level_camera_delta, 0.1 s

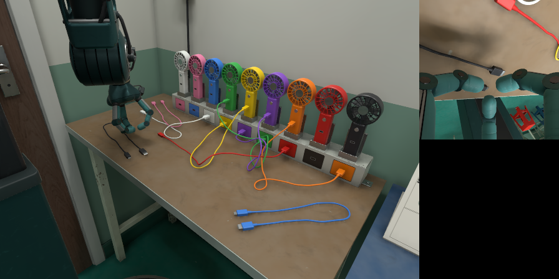R -220 387 700, 28 90 -33, 58 -43 -69, 19, tips 0 -17 136, 16 9 135, -16 9 135. Base. Camera 439, 1 50 86, 100 -1 0

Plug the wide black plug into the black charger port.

R496486506500500500499t500499501i500500500m501500502 B500500500
